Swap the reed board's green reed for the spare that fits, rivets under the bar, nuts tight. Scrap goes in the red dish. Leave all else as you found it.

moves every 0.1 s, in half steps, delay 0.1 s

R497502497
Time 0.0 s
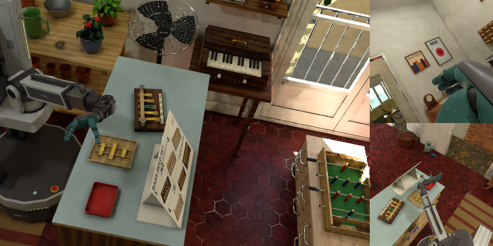C549 R446809487516508402409463482093t515490622i521603619m504605623r487605619l472601598e441829552

hold
Ri501500500r500493502l500498501
Ri502500500m501500500r500464501l501481507
Rm502500500r501442485l504457503
Rm502500500r503440464l509440482
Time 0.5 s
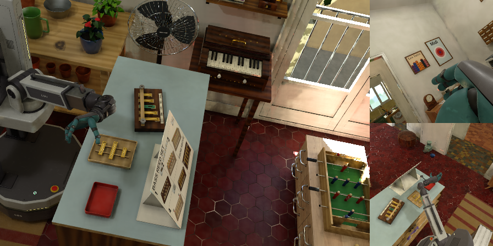C549 R446809487516508402409463482093t515490622i523603619m505605623r487569620l473581605e441829552

Ri501500500r504463462l509453467
Rr503485473l507475471
Rr501498490l502495487
Rr500499495l501499498
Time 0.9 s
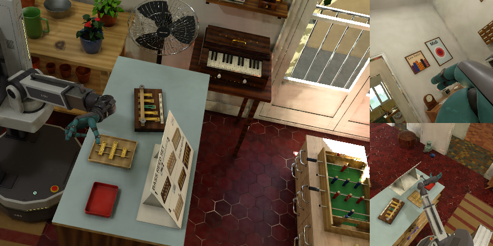C549 R446809487516508402409463482093t515490622i524603619m506605623r491532581l481533574e441829552

R497500497r500499497l501499497
R497492497e510488516
R497484497r500499498e509480515
R498474499e510470516
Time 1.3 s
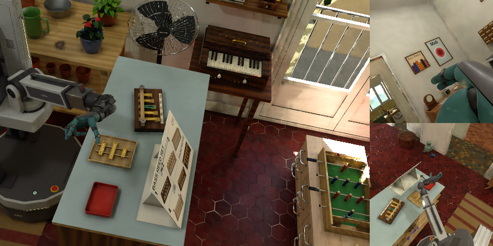C549 R445807487516508402409463482093t515490622i524603619m506605623r491532579l481532571e441827552

R498468499e510462516
R497458497e510452516
R497452497e509448515
R497444497e511440514
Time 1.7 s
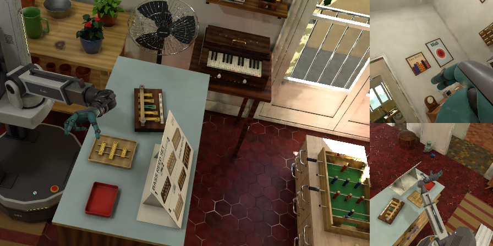C549 R445798487516508402409463482093t515490622i524603619m506605623r491531578l481532571e441818552

R497446497e511444514
R497450497e512446517
R497456497e510452516
R497458497e510454516
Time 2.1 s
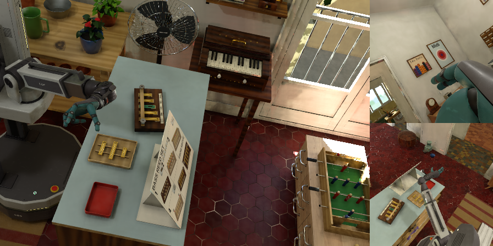C549 R445786487516508402409463482093t515490622i524603619m506605623r491531578l481532571e441807551

R498458496e512452517
R498456496e512450517
R497456497e512450517
R497456497e511450519
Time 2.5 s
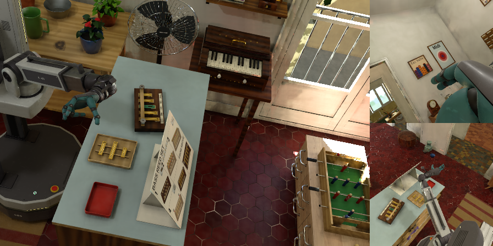C549 R446777487516508402409463482093t515490622i524603619m506605623r491531578l481532571e441798551

R497454497e512450517
R497452497e512448517
R497452497e512448517
R497454497e512450517
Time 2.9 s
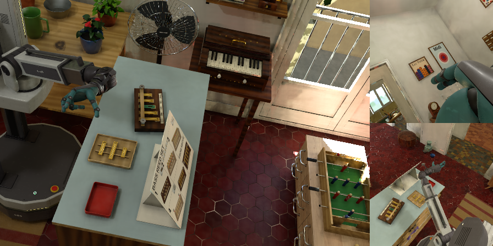C549 R445766487516508402409463482093t515490622i524603619m506605623r491531578l481532571e441787551

R497458497e512454517
R497456497e512452517
R497454497e512450517
R497454497e512450517
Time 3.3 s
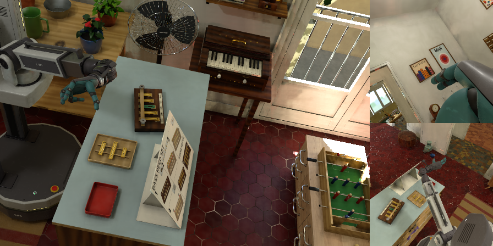C549 R445757487516508402409463482093t515490622i524603619m506605623r491531578l481532571e441778551

R497454497e512450517
R498454496e512450517
R498464496e512458517
R497466497e512460520
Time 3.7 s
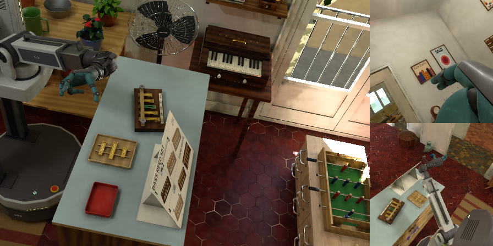C549 R446747487516508402409463482093t515490622i524603619m506605623r491531578l481532571e441768551

R497468497e511462519
R497474497e511468519
R497484497
R497492497
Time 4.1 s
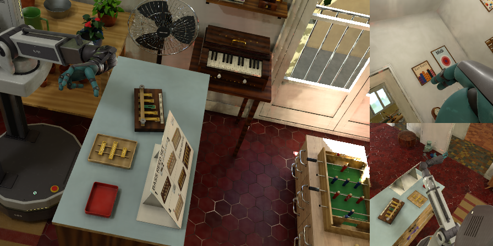C549 R446742487516508402409463482093t515490622i524603619m506605623r491531578l481532571e440762551

hold
hold
hold
B501498500
B506490500
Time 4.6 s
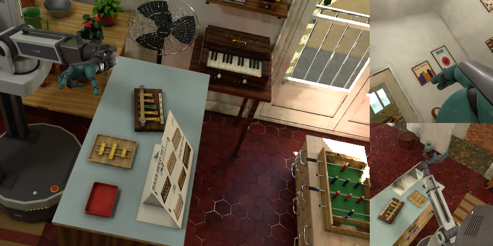C549 R446741487516508402409463482093t515490622i524603619m506605623r491531578l481532571e441762551

B515478500
B523466500
B528458500
B529456501
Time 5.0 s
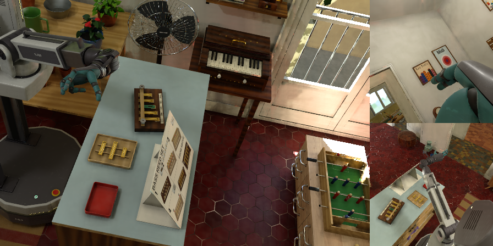C549 R451741475516508402409463482093t515490622i524603619m506605623r491531578l481532571e448762536

B527460501
B520468500
B511482500
B503491502
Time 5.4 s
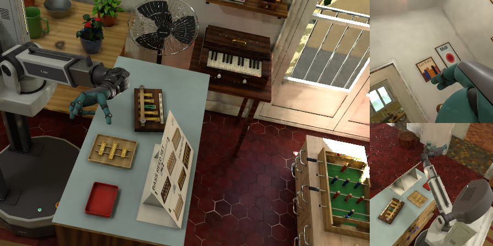C549 R460742457516509402409462482093t515490622i524603619m506605623r491531578l481532571e452761526

B497488506
B494477513
B492466519
B490457524
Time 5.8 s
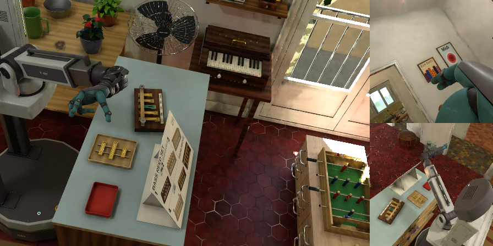C549 R459741455518508402409463480093t515490622i524603619m506605623r491531578l481532571e451761521

B487451529
B485447532
B484446532
B486447530
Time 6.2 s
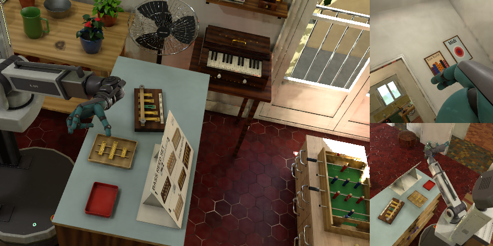C549 R461741442526509404411463472093t515490622i524603619m506605623r491531578l481532571e449761511

B489451527
B491457522
B493466517
B495478512
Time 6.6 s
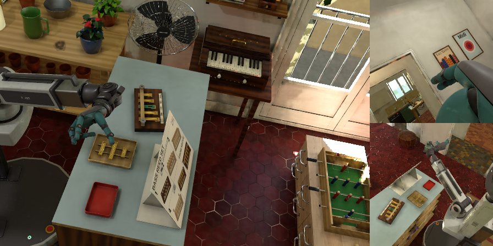C549 R465742433533508406414463466093t515490622i524603619m506605623r491531578l481532571e448761501

B498490506
hold
hold
hold
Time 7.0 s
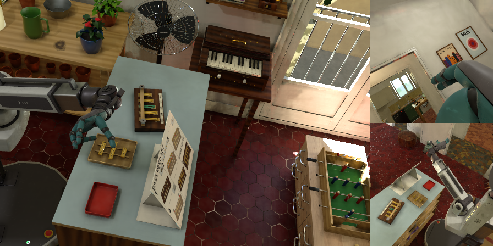C549 R466741432535508407414463465093t515490622i524603619m506605623r491531578l481532571e448761500

hold
hold
hold
hold
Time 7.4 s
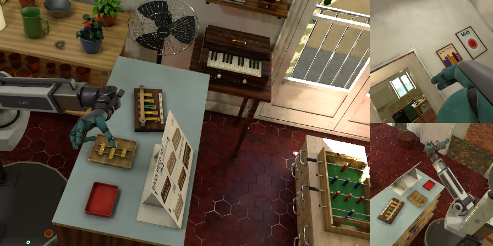C549 R466741432535508407414463465093t515490622i524603619m506605623r491531578l481532571e448761500

hold
R507500508496496499500
R523500519488492498500
R545500534480484499500
R567502551472474500500
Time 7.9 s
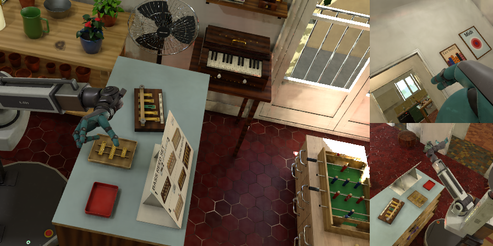C549 R472741435540501408416460463093t515490622i524603619m506605623r491531578l481532571e450765502

R589506574466464501500
R610516602460454501500
R631532634458440504500
R646556667458428510500
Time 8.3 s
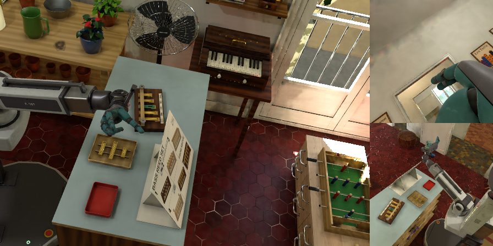C549 R495743455566480428431447451093t515490622i524603619m506605623r491531578l481532571e455778512

R652586703462416515500
R646622739467404525500
R631662770475398537500
R600694787481398549500
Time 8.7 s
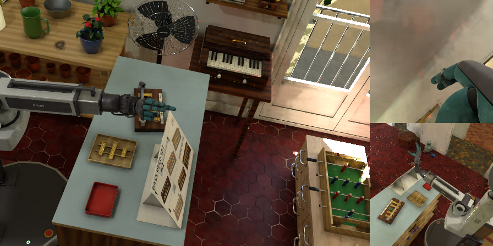C549 R528767504598483487479427436093t515490622i524603619m506605623r491531578l481532571e458801531

R562704786486402556500
R522692769492412558500
R490664741495426557500
R470642715496438556500
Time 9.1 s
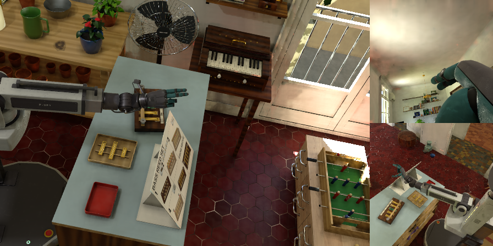C549 R536807561587520545544428447093t515490622i524603619m506605623r491531578l481532571e454818551

R455634690496452556500
R444632665493468556500
R439628639491482552500
R440618613489494545500
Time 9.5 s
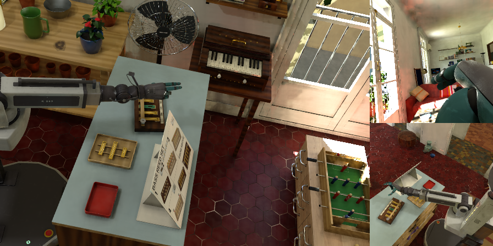C549 R526835594560550563579451464093t515490622i524603619m506605623r491531578l481532571e448824566

R441602592487504536500
R445580571487514526500
R453562552489518517500
R461546535491516508500
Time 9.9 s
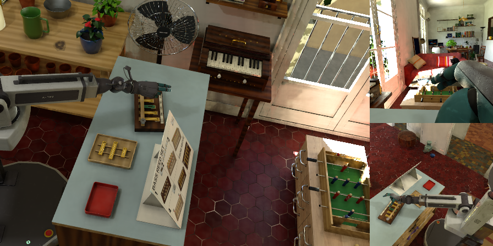C549 R516852608553565555585464461093t515490622i524603619m506605623r491531578l481532571e441828580

R469532526493516502500
R472518521494516498500
R478508521497512495500
R482502516499510492500
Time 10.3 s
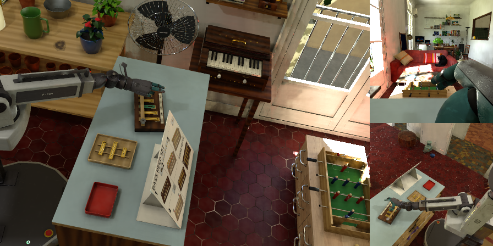C549 R510856612559566546580462453093t515490622i524603619m506605623r491531578l481532571e435831589

R487498513499508492500
R490498510499504494500
R494498508500502497500
R496500505
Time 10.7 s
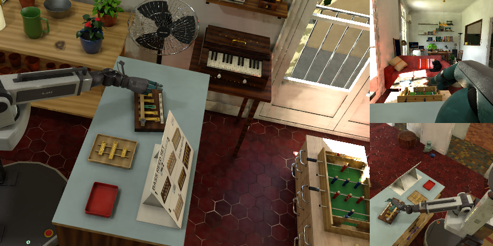C549 R509855613564564543576458450093t515490622i524603619m506605623r491531578l481532571e433832592

hold
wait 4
R495502503
hold
hold
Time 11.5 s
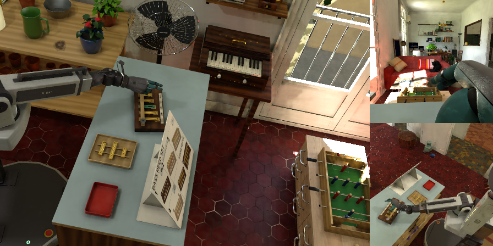C549 R508855614564564543576458450093t515490622i524603619m506605623r491531578l481532571e432832592

hold
R493498512492520509500t500502500i500499501m500498500
R486496524487540523500t500506500i500495502m500494500
R480496538483556537500t500509500i500492502m500491500
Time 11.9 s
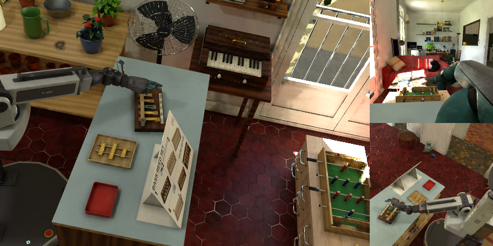C549 R508855615564568536573460444093t515491622i524603619m506604623r491531578l481532571e432829600

R479496542484564546500t500510500i500491503m500490500
R478496544489570552500t500510500i500491502m500490500
R476496542494572555500t500511500i500492502m500489500
R476494542502572555500t500511500i500492501m500489500
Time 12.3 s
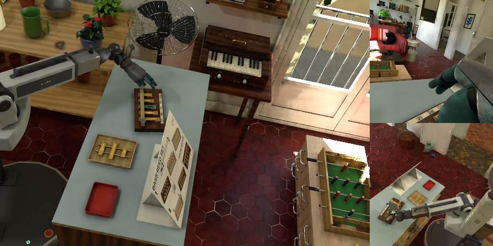C549 R503854621547588503551476418073t515504622i524591622m506591623r491531578l481532571e444817629

R477496541507572555500t500509500i500491500m500489500
R480504538513568551500t500506500i500490500m500489500
R481514533516558544500t500505500i500490500m500495500
R486530520512540530500t500505500i500495500m500495500
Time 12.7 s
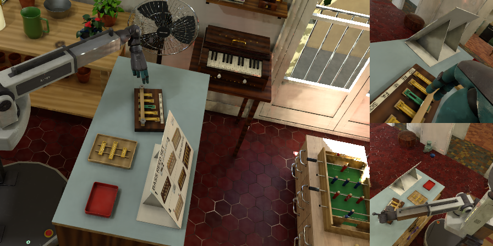C549 R497855629512599496511494401049t515514622i524580623m506577623r491531578l481532571e466808644

R494538508507524516500t500506500i500495500m500497500
R499530502504510508500t500501499i499496499m500495499r500500499l501500499
Rt502518495i499486498m500487496r500499496l501500497
Rt500498500i500499500m501500500r500500499l501500500
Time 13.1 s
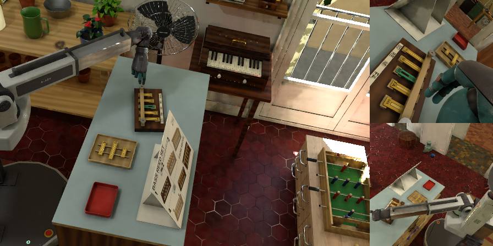C549 R496861630501600500497500400038t515520622i523572623m506572622r491531578l482532570e472812644

Rt499498501i500503501m500504501r500500501
R497504503500502500500t499496502i500505501m500505502
R500522513500504500500t500502500i500501500m500499500
R501542521500504500500t501510498i500495499m500494499r500499497l501500498
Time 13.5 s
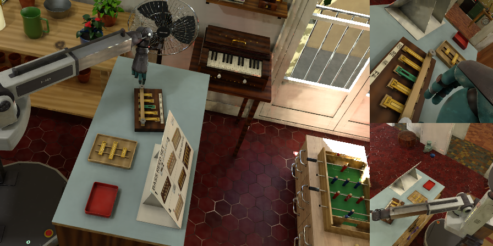C549 R496861630500600500496500400035t515522622i523572623m506572623r491531578l482532570e472813645

R502546520t500501500i500499500m500499500r500500499l500501500
R500540510500502500500i500501500
R499534504m500503501
R497532503
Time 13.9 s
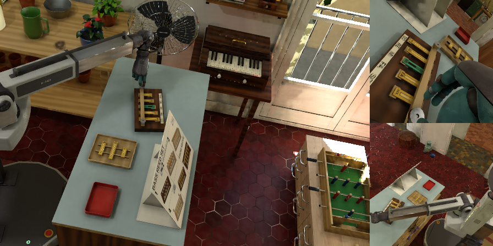C549 R497870633500600500494500400031t515525622i523571623m506570623r491531578l481532570e473820647

R499532502
R499530502
R497520500
hold
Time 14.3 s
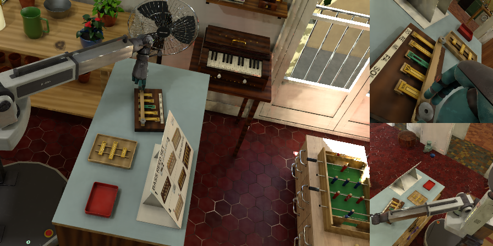C549 R497876633500600500494500400033t515524622i523572623m507572623r491531578l481532570e474825647

hold
hold
Rt500504500i500498500m500496500
R500502503500498500500t500505500i500495500m500494500
R500502503500496500500t500505500i500492500
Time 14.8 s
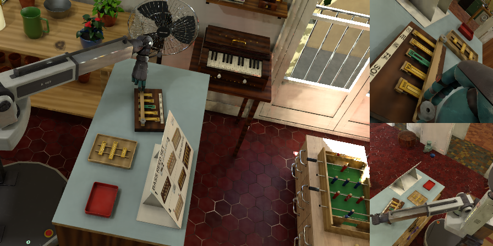C549 R497876633500600500494500400027t515527622i523569623m507568623r491531578l481532570e473825647

R497502503500496500500t500504500i500493500m500494500
R497502503500494500500t500504500i500496500m500500499
R497502503500490500500t500503499i500499500m500497499
R497502503500478500500t501510497i499496499m499493498r500499497l501499498
